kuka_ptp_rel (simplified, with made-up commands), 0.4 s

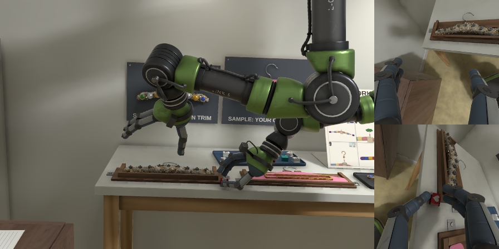R joints -47 -12 87 23 -46 40, 397 96 33, 75 35 -56, 66 -46 60, 23, tips 0 -21 145, 12 19 147, -12 19 147. L joints 39 -14 118 36 -112 15, 415 339 169, 65 -2 -76, -45 -82 -36, 126, tips 0 75 145, 12 -74 147, -12 -74 147. Torso joints 773. Base. Camera -402 922 422, 75 -63 -20, -64 -77 4

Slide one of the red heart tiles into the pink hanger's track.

R: PTP_REL {A1 0.24, A2 0.21, A3 -0.77, A4 0.39, A5 0.42, A6 -0.62}
R: GRIP(21.7)
R: SET_thumb({thumb_x 0.0, thumb_y 2.0, thumb_z 0.0})
R: SET_index({index_x 0.0, index_y -2.1, index_z 0.0})
R: SET_middle({middle_x 0.0, middle_y -2.1, middle_z 0.0})
